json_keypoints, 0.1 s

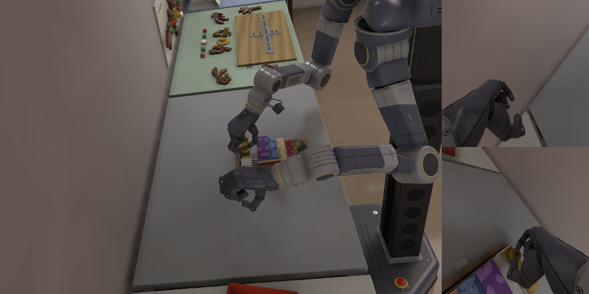R 442 73 65, 0 0 -100, 90 44 0, 11, tips 16 29 106, 17 65 108, 7 45 62, -10 43 56, -22 42 51. L 468 437 192, 53 10 -84, -82 29 -49, 18, tips 17 -24 107, 17 -70 108, 6 -44 74, -10 -40 66, -21 -39 60. Base. Camera 390 1211 944, 9 -80 -60, -99 -1 -14
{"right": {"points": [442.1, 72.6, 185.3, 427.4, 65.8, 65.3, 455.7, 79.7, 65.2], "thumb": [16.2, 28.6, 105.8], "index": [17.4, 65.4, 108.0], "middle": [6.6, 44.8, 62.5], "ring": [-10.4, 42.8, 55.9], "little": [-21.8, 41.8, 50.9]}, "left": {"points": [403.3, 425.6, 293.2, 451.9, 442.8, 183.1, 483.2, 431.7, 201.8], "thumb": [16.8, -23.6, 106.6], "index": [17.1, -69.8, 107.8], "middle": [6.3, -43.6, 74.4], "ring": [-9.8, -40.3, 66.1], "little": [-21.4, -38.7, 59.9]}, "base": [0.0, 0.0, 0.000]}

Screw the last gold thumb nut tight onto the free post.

{"right": {"points": [442.7, 73.6, 182.8, 432.3, 73.6, 62.8, 452.3, 74.0, 62.7], "thumb": [17.0, 35.0, 102.6], "index": [18.7, 56.8, 104.2], "middle": [6.6, 44.8, 62.4], "ring": [-10.7, 43.2, 55.7], "little": [-21.1, 40.9, 51.7]}, "left": {"points": [403.9, 426.0, 292.9, 452.3, 443.2, 182.7, 483.9, 432.0, 201.6], "thumb": [16.9, -23.7, 106.8], "index": [16.9, -69.4, 107.0], "middle": [6.3, -43.8, 73.8], "ring": [-9.9, -40.2, 65.7], "little": [-21.0, -38.8, 59.5]}, "base": [-0.1, 0.0, 0.000]}
